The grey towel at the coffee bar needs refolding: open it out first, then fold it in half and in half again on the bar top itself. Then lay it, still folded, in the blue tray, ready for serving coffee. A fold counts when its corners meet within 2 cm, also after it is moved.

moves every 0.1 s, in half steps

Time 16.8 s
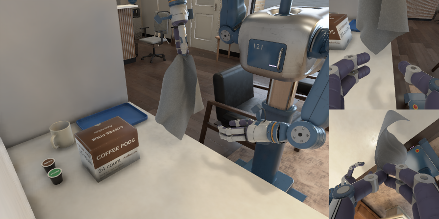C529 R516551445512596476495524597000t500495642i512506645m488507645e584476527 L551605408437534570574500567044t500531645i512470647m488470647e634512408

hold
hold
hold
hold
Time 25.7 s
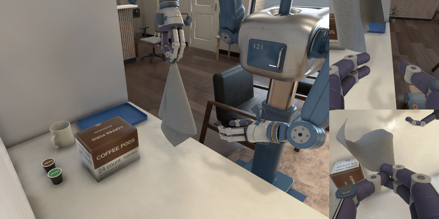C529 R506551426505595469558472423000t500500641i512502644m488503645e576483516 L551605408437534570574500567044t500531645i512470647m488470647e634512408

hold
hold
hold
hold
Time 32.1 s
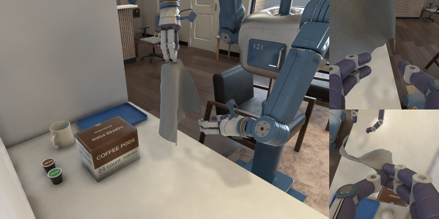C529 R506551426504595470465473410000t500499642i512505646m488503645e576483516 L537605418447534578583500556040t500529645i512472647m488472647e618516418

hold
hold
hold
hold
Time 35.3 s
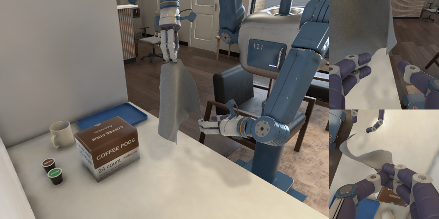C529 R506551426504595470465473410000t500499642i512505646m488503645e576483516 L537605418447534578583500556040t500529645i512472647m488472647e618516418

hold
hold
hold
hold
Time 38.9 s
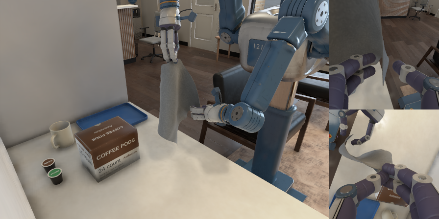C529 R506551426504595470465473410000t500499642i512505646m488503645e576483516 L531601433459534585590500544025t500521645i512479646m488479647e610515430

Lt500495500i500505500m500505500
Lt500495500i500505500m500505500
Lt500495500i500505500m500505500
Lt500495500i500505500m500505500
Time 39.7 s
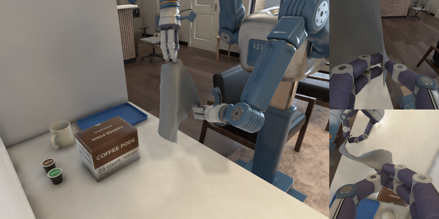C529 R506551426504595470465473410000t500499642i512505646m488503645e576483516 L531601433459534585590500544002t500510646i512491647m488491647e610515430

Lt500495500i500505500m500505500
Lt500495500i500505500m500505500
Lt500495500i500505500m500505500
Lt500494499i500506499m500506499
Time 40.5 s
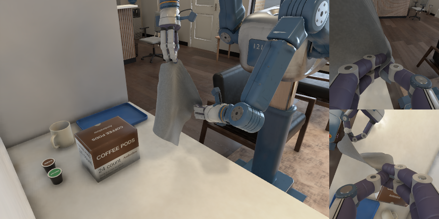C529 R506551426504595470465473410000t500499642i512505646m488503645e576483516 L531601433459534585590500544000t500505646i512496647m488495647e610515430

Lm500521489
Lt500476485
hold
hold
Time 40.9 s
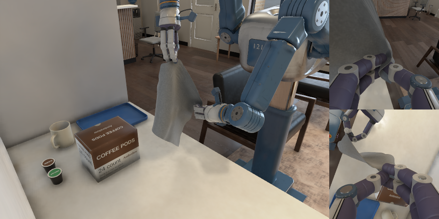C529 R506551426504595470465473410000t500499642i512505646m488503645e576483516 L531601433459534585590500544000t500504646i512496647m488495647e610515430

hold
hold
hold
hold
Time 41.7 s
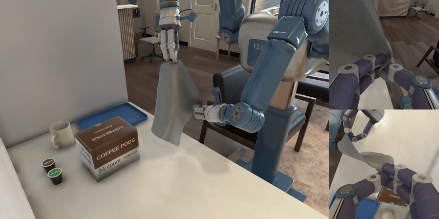C529 R506551426504595470465473410000t500499642i512505646m488503645e576483516 L531601433459534585590500544000t500504646i512496647m488495647e610515430

R583504609 L604506559509498483500
R582508607517504489500 L611496543499494482500
R580512605517504493500 L618484524487488481500
R580514603516504495500 L623476512480482478500
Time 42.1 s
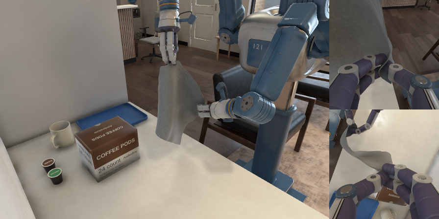C529 R505553425502595470466472410000t500499642i512505646m488503645e576483515 L534597425453546575586505551000t500504646i512496647m488496647e615508430

R578518603518502495500 L626466504474480478500
R574520600518502495500 L622466504472480476500
R568526598517502493500 L611466497470482472500m500519490
R564534598517504493500 L599466492473482466500
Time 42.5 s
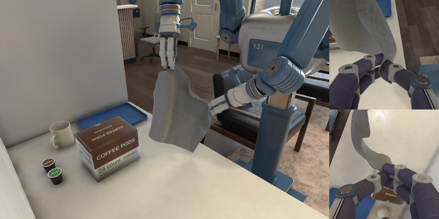C529 R503557423498596471470472409000t500499642i512505646m488503645e576485512 L539587407446569548577517561000t500504646i512496647m488496647e630492433

R561542595519502493500 L589466491475482462500
R557544593519502493500 L585468493479484458500
R553548593519502493500 L583468491479484456500
R551548594516502497500 L583474495479484458500
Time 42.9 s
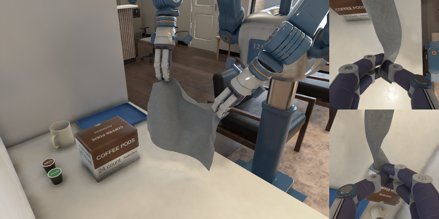C529 R498564417493595471474470408000t500499642i512505646m488503645e573489507 L538577387454586522572521566000t500504646i512497647m488496647e635487436

R543550590514504503500 L575486496477484466500
R531548583509504511500 L562500497474484474500
R518548574505504518500 L550518502475486486500
R507552567500504524500 L542534507476488494500
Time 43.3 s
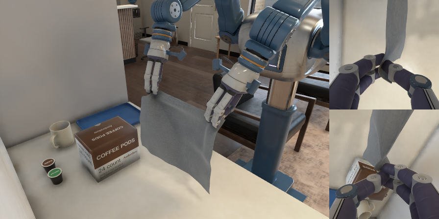C529 R488571408477590463482459411000t500500642i512505646m488503645e570494502 L528574367455589492565539565000t500504646i512497647m488496647e629491436

R503552566498504526500 L541544511478488496500
R506552573498504526500m500487493 L545548516480490496500
R515548584502504520500 L560548529486492495500
R530542597507504511500 L579546546495494490500
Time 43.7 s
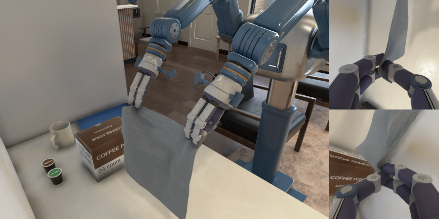C529 R477575397459578452493445417000t500500642i512506646m488503645e567500498 L516575354447580472557558559000t500504646i512497647m488496646e622498434

R545536612 L597542564503496486500
Li500518490
R562528629
hold
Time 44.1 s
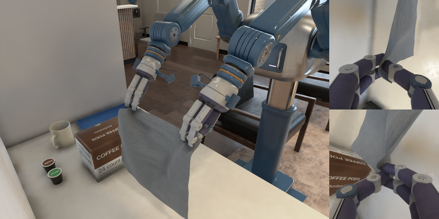C529 R475576396457576451494443418000t500500642i512506646m488503645e566502497 L514575353446579470555560557000t500504646i512497647m488496646e620500433

hold
hold
hold
hold
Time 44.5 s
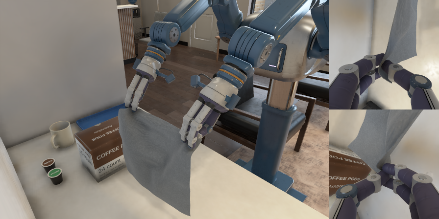C529 R475576396457576451494443418000t500500642i512506646m488503645e566502497 L514575353446579470555560557000t500504646i512497647m488496646e620500433

hold
hold
hold
hold
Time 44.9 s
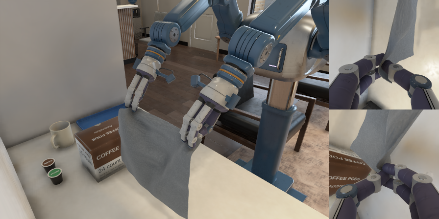C529 R475576396457576451494443418000t500500642i512506646m488503645e566502497 L514575353446579470555560557000t500504646i512497647m488496646e620500433

hold
hold
hold
hold
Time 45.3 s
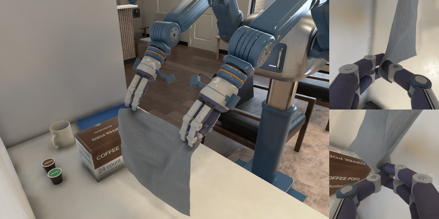C529 R475576396457576451494443418000t500500642i512506646m488503645e566502497 L514575353446579470555560557000t500504646i512497647m488496646e620500433

hold
hold
hold
hold
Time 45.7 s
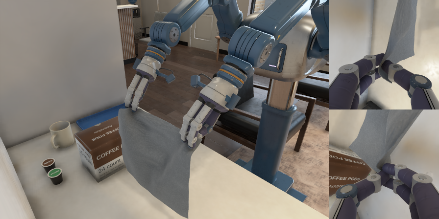C529 R475576396457576451494443418000t500500642i512506646m488503645e566502497 L514575353446579470555560557000t500504646i512497647m488496646e620500433

hold
hold
hold
hold
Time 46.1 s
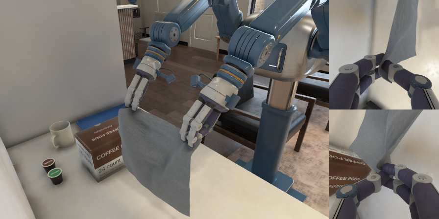C529 R475576396457576451494443418000t500500642i512506646m488503645e566502497 L514575353446579470555560557000t500504646i512497647m488496646e620500433

hold
hold
hold
hold
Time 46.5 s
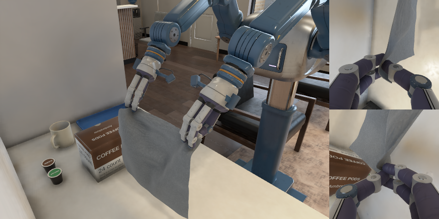C529 R475576396457576451494443418000t500500642i512506646m488503645e566502497 L514575353446579470555560557000t500504646i512497647m488496646e620500433

hold
hold
hold
hold
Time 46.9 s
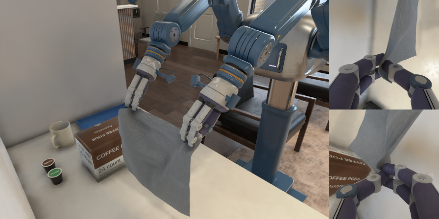C529 R475576396457576451494443418000t500500642i512506646m488503645e566502497 L514575353446579470555560557000t500504646i512497647m488496646e620500433

hold
hold
hold
hold
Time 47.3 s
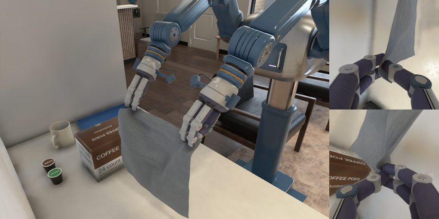C529 R475576396457576451494443418000t500500642i512506646m488503645e566502497 L514575353446579470555560557000t500504646i512497647m488496646e620500433

hold
hold
hold
hold
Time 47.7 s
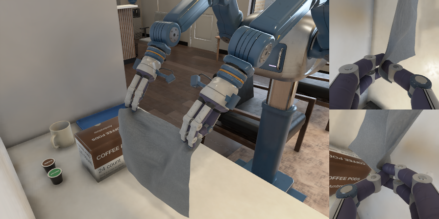C529 R475576396457576451494443418000t500500642i512506646m488503645e566502497 L514575353446579470555560557000t500504646i512497647m488496646e620500433

hold
hold
hold
hold
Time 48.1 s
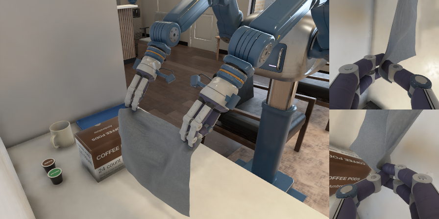C529 R475576396457576451494443418000t500500642i512506646m488503645e566502497 L514575353446579470555560557000t500504646i512497647m488496646e620500433

hold
hold
hold
hold
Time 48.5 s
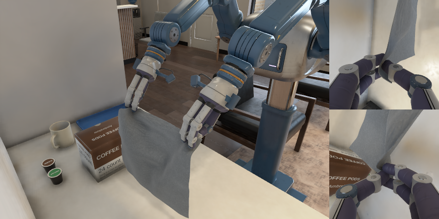C529 R475576396457576451494443418000t500500642i512506646m488503645e566502497 L514575353446579470555560557000t500504646i512497647m488496646e620500433

hold
hold
hold
R564546632523506492500 L622558584510496477500
R567566634525506490500 L624578584508496471500
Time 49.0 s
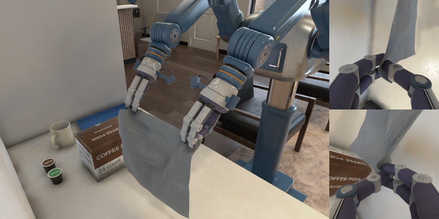C529 R476578396457576452494444417000t500500642i512506646m488503645e566502496 L514577353448579468556560557000t500504646i512497647m488496646e620500433

R571590640529506488500 L629604589507496464500
R575606644533506485500 L635618591507496460500
R586612653538504479500 L648624600511496459500
R595606662538504473500 L658616607515496459500
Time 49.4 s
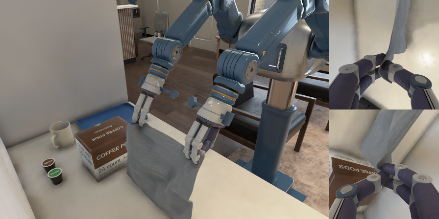C529 R480593399462584460491454412000t500500642i512506646m488503645e565506493 L518593356460585467563552558000t500504646i512497647m488496646e615504434

R605596671539504469500 L667608614521496462500
R612594678539504465500 L671604618523498462500
R614590678539504465500 L673602618525498464500
R614590678539504465500 L671602618527498464500
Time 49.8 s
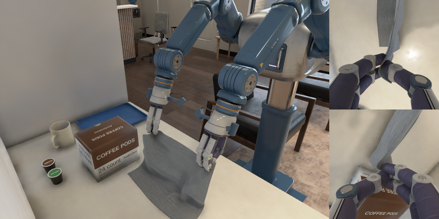C529 R490607408478593472485468407000t500500642i512506646m488503645e563509492 L528606365471592475569538562000t500504646i512497647m488496646e613505436

R614590676539504467500 L669600618527498464500
R616588676539504467500 L671600618527498464500
R616580674537504469500 L671594618525498464500
R618576676533504469500 L671588620523498466500
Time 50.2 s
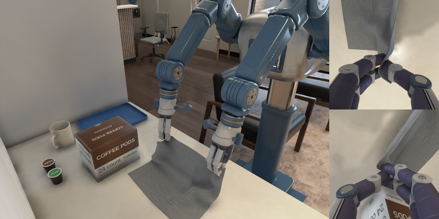C529 R500620417493598483482482403000t500500642i512506646m488503645e562512490 L538619374483597484572523565000t500504645i512497647m488496647e612507436

R616568674530504470500 L667582620523498470500
R619566672528504470500 L667576620522498472500
R621562670526504470500 L665572618520498472500t500477486
R625562669527504468500 L665572620520500472500
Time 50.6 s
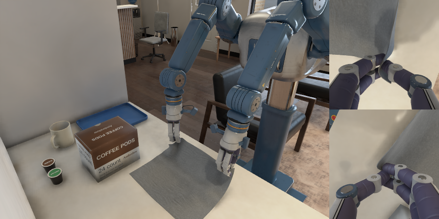C529 R509629426505599489480490402000t500500642i512506646m488503645e561513490 L547629383490599490573514567000t500504645i512497647m488496647e611508437

R625558667525504470500 L663572620520500472500
R629560667525504470500 L663572622522500472500
R631558665525504468500 L663572622522498472500
R634558659527506466500 L661570621522498474500
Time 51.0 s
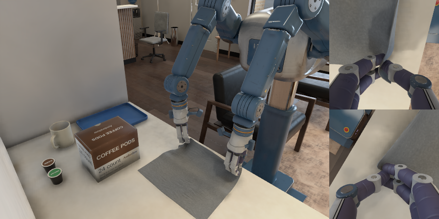C529 R519637435516598492481496402000t500500642i512506646m488503645e561514490 L557637392497600496574505567000t500504645i512497647m488496647e609509439

R628552651525508470500 L653564615520498476500
R619544642524508472500 L644556608520498476500
R608532631 L629546595
L619538586
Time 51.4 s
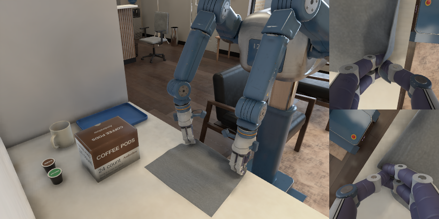C529 R524642440522597495480499402000t500500642i512506646m488503645e560516489 L563641397500600499574501567000t500504645i512497647m488496647e608510440

hold
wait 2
Rt500505496i500492495m500495497 Lt500487491i500509494m500509494
Rt500488502i500507499m500510501 Lt500507498i500492499m500492499
Rt500477504i500518500m500521502 Lt500519500i500480500m500483500
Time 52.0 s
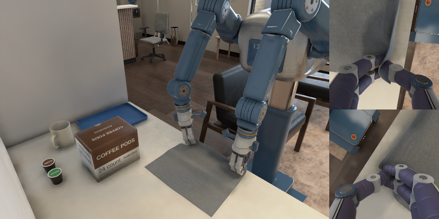C529 R524642440522597495480499402000t500498641i512509646m488504645e560516489 L563641397500600499574501567000t500505644i512496646m488495646e608510440

Rt500477504i500518500m500521502 Lt500518501i500478501m500479501
Rt500483502i500513501 Lt500518502
Rt500492500 Lt500508500i500493500m500492500
Rt500497500i500501500 Lt500504500
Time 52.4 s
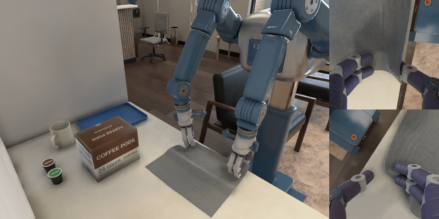C529 R524642440522597495480500402033t500474645i512525647m488524647e560516489 L563641397500600499574500567034t500526645i512475647m488475647e608510440

Rm500501500
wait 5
R587520611
hold
hold
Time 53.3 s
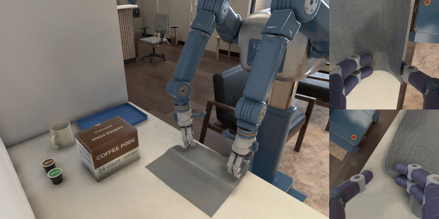C529 R524642440522597495480500402034t500474645i512525647m488525647e560516489 L563641397500600499574500567035t500526645i512475646m488475646e608510440

hold
R593506618t500497500i500503500m500503500 L618516580t500503500i500497500m500497500
R594492622518508479500 L622502582515498483500
R588476622520516482500t500498500 L618486576i500498500
R577470617523526484500 L609480569
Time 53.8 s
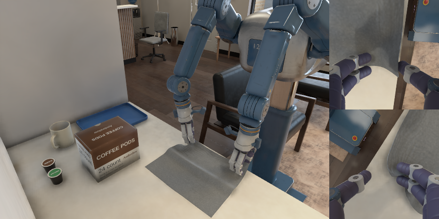C529 R524637442523597494478499402039t500471645i512528647m488527647e561512491 L565637397500600500574500567040t500529645i512472646m488472646e610507441

R566476606527532488500 L595484560513498483500
R556486599529536490500 L586494555
R551492592529538492500 L580498551
R549496592529536494500 L580502551
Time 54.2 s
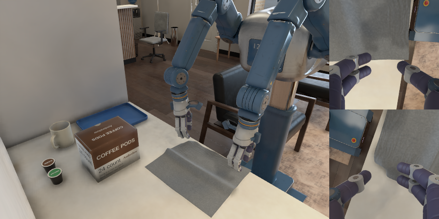C529 R519630439518598494458503409040t500471645i512528647m488528647e562508493 L561630393500600500575500567040t500529645i512472646m488472646e612504441

R551496594528536496500 L582502551
R550496596528536496500 L586500553511498483500
R548494596528538498500 L586498551
R546496598528536498500 L586500551
